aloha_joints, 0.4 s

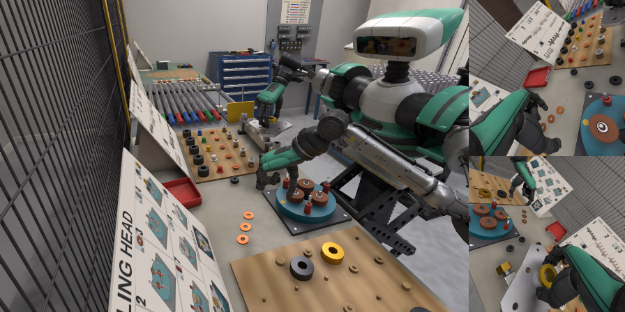R joints 112 78 -78 139 86 -73 38, 406 -167 155, 0 1 -100, 90 44 0, 39, tips 15 19 124, 24 73 125, 7 74 125, -10 43 55, -22 42 51. L joints 74 50 -47 108 74 -78 7, 542 142 108, 1 1 -100, -74 67 0, 41, tips 15 -6 125, 15 -80 125, 6 -44 73, -10 -40 65, -21 -39 59. Torso joints 191. Base. Camera 805 591 480, -29 -83 -48, -95 32 1
[1.289, 0.875, -0.827, 1.893, 1.295, -1.361, 0.115, 0.42, 0.015, -0.006, 0.125, 0.015, -0.080, 0.125, 0.006, -0.044, 0.073, -0.010, -0.040, 0.065, -0.021, -0.039, 0.059, 1.950, 1.357, -1.362, 2.427, 1.506, -1.270, 0.671, 0.41, 0.015, 0.019, 0.124, 0.024, 0.073, 0.125, 0.007, 0.074, 0.125, -0.010, 0.043, 0.055, -0.022, 0.042, 0.051, 0.191, 0.000, 0.000, 0.000]

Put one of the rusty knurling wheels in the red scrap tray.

[1.214, 0.944, -0.788, 2.175, 1.400, -1.372, 0.120, 0.42, 0.016, -0.009, 0.124, 0.014, -0.084, 0.125, 0.006, -0.043, 0.075, -0.010, -0.040, 0.067, -0.021, -0.039, 0.060, 1.952, 1.356, -1.361, 2.426, 1.508, -1.272, 0.671, 0.25, 0.018, 0.051, 0.114, 0.022, 0.056, 0.121, 0.007, 0.058, 0.120, -0.010, 0.044, 0.055, -0.022, 0.042, 0.051, 0.191, 0.000, 0.000, 0.000]
